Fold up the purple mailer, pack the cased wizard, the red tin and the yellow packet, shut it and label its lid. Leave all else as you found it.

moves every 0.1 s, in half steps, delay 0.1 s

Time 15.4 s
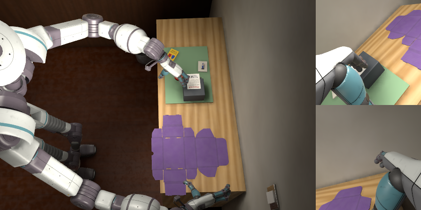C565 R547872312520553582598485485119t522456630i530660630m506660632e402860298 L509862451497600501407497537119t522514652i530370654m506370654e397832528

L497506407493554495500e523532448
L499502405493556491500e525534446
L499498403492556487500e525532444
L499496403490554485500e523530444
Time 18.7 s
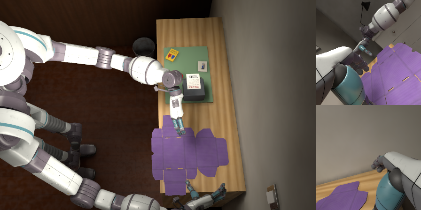C565 R546880312520553582598485485119t522469642i530644645m506645646e401860300 L518869389527591467498534594096t522500653i530383655m506384655e412852486

R500516498t500504502i500496502m500496502 L514522500t499495500m500505500
R500514500t500504502i500496503m500496503 L512522500t500495500i500504500m500505500
R498514500t500504503i500496503m500496503 L514522500t500496500i500504500m500504500
R498512500t500504502i500495503m500495503 L514522500i500502500m500501500
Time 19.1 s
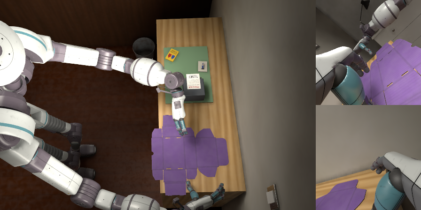C565 R546883312520553582598485485119t522474644i530639648m506640649e401861300 L521874389526591467498534594085t521495653i530389655m506390655e413852484

R498514498t500504502m500496502 L514522500t500490500i500507500m500504499
R498514500t500505502i500496502m500496502 L512522502t500498500i500502500m500503500
R498514500t500503502i500497502m500497502 L512522502t500497500i500504500m500505500
R500514500t500504503i500496503m500496503 L512522500t500498500i500502500m500501500
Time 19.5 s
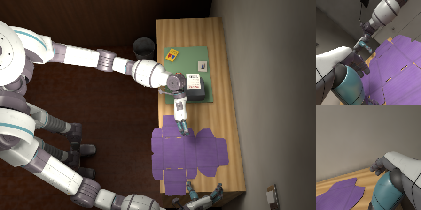C565 R545886312520553582598485485119t521479647i529634651m506634652e401861301 L524878390527591467498534594074t521489653i530394655m506394654e414852482

R500514498i500496502m500496502 L512522500t501489500i500507500m500503500
R498516498t500504502 L510524499t500499500i500502500
R496522499t500505502 L506526499t500501500m500501500
R494526501t500504501i500499500m500498500 L498526500t500493499i500506499m500504499
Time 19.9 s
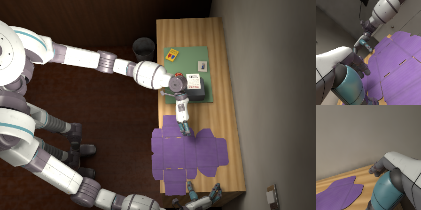C565 R545889311520553582598485485119t521483650i529627654m506630654e401861301 L526883389527591467498534594066t522484653i529399655m506397654e415852479

R496518501t500507502i500497501m500497501 L496520501t500499500i500501500m500501500
Rt498501501i501504499m500501500 Lt500497500i500502500m500502500
R500508502t496500501 Lt500504500i500498500
Rt495499500m500502500 Lt500503500
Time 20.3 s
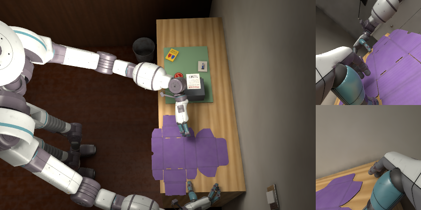C565 R544891311520553583598486485119t525487652i530626655m506629655e401861301 L526886389527591467498534594062t522482653i529401655m506399654e414853479

Rt494499499
Rt493499499
Rt492499499 L500502502t500502500
Rt491499499 L502506502t500502500
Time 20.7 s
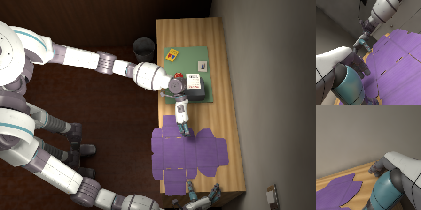C565 R544892311520553583598487485119t525487652i530629654m506631655e401861301 L526886389527591467498534594064t521484653i529400654m506399654e414853479

Rt491498499 L502510500
R502502500500500500500t491498499 L502502500t500503500
Rt491498498 Lt500504500
Rt491498498
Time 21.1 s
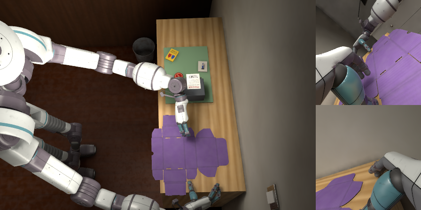C565 R545891312519553583598488485119t523487652i530629654m506631655e401861301 L526886390527591468498534594063t521483653i529400654m506399654e414853479

hold
Lt500504500
Rt492500499
Rt492501499
Rt492502499
Rt491503499
Rt492505500 Lt500503501
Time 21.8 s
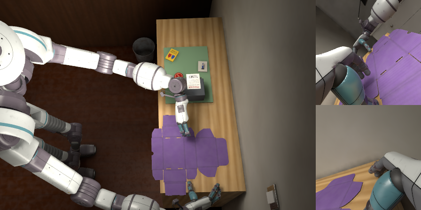C565 R545891312519552583598488485119t522486651i530629654m506631655e401861301 L526886390527591468498534594065t521485653i529400654m506399654e414853479

Rt494507501
Rt495507502
Rt496505501
Lt500503500
